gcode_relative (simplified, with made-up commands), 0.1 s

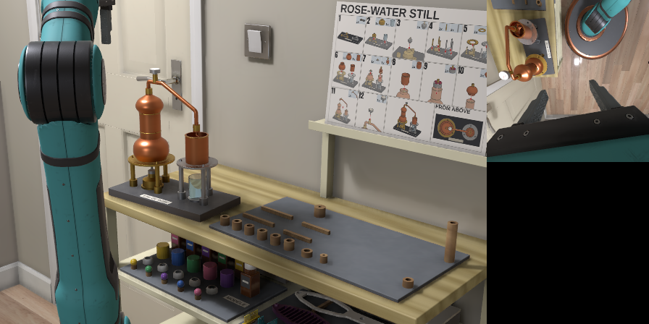R 222 275 401, 0 0 -100, -92 -39 0, 80. Camera -443 -1133 598, 58 76 -29, 79 -61 0

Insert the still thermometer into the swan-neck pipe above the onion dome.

M2
